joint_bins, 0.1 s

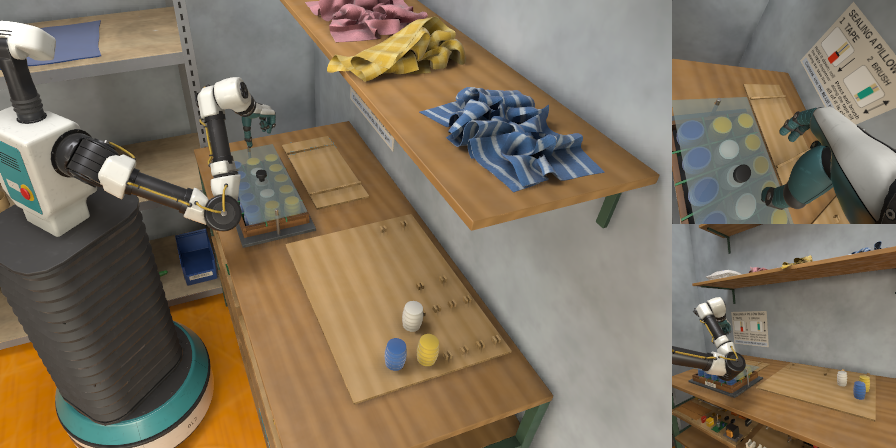R joints 39 50 128 57 -110 27, 457 -347 254, 3 0 -100, 100 7 3, 72, tips 15 3 124, 24 91 126, 6 90 125, -10 40 66, -21 39 59. Torso joints 320. Base. Camera -614 -1285 1116, 64 40 -65, 53 -85 0

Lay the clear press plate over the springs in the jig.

129 127 127 128 126 126 192 128 128 128 128 128 128 128 128 128 128 128 128 128 128 128 128 128 128 128
